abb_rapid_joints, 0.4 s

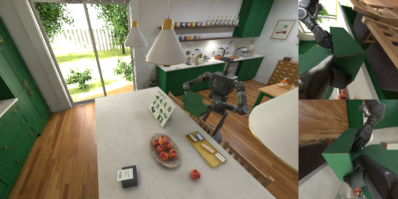R joints 55 34 -47 90 72 -57 -70, 587 -105 121, 65 5 -76, -8 100 0, 4, tips 16 35 124, 21 54 125, 4 55 126, -12 56 121, -27 52 109. L joints 45 36 -46 101 51 -52 -53, 569 111 98, 72 7 -69, -9 100 0, 5, tips 11 -36 124, 20 -57 124, 4 -55 126, -13 -56 122, -27 -57 109. Torso joints 380. Base. Camera 1770 687 1042, -50 -69 -53, -80 60 -1
T_ROB_R: MoveAbsJ [54.5,33.9,-47.4,90.3,72.3,-56.9,-70.0], vmax, fine, tool0;
T_ROB_R: g_MoveTo 4.4;
T_ROB_R: Set_thumb [15.8,35.3,123.8];
T_ROB_R: Set_index [21.3,54.4,125.3];
T_ROB_R: Set_middle [4.0,54.9,126.2];
T_ROB_R: Set_ring [-12.3,56.3,121.4];
T_ROB_R: Set_little [-27.5,51.9,108.9];
T_ROB_L: MoveAbsJ [45.4,35.6,-46.2,101.4,50.8,-51.7,-53.2], vmax, fine, tool0;
T_ROB_L: g_MoveTo 5.3;
T_ROB_L: Set_thumb [11.5,-35.8,123.7];
T_ROB_L: Set_index [20.4,-56.8,124.2];
T_ROB_L: Set_middle [3.6,-55.4,126.1];
T_ROB_L: Set_ring [-12.6,-55.8,121.6];
T_ROB_L: Set_little [-27.0,-56.8,108.9];
Set_torso [379.7];
Set_base [0.0,0.0,0.0];

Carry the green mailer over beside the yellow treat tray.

T_ROB_R: MoveAbsJ [54.5,33.8,-47.4,90.3,72.2,-56.9,-69.8], vmax, fine, tool0;
T_ROB_R: g_MoveTo 0.0;
T_ROB_R: Set_thumb [18.1,55.2,115.9];
T_ROB_R: Set_index [20.6,45.9,122.5];
T_ROB_R: Set_middle [4.4,48.0,123.2];
T_ROB_R: Set_ring [-12.1,55.0,120.9];
T_ROB_R: Set_little [-25.9,50.6,108.4];
T_ROB_L: MoveAbsJ [45.3,35.6,-46.1,101.5,50.7,-51.6,-53.1], vmax, fine, tool0;
T_ROB_L: g_MoveTo 0.5;
T_ROB_L: Set_thumb [13.4,-49.0,119.5];
T_ROB_L: Set_index [20.4,-55.5,123.8];
T_ROB_L: Set_middle [5.1,-46.2,121.8];
T_ROB_L: Set_ring [-12.0,-53.2,120.8];
Set_base [32.1,120.8,-0.1];
